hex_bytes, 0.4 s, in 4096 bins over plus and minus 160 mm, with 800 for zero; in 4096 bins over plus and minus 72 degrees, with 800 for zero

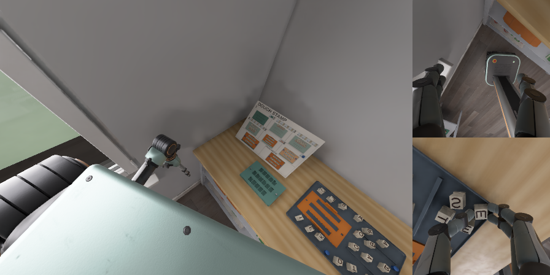R 680 812 -219, 0 100 0, -25 0 -97, 23, tips 0 -21 146, 12 19 147, -12 19 147. L -163 689 289, 0 100 0, 92 0 -39, 126, tips 0 75 145, 12 -74 147, -12 -74 147. Base. Camera 844, 0 81 58, 100 0 0

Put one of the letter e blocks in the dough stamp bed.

8088047627FF7FF7F9FAB80087A7D28007A47DB8007A47DB800800800800800800000800800800800800800800800800800800800
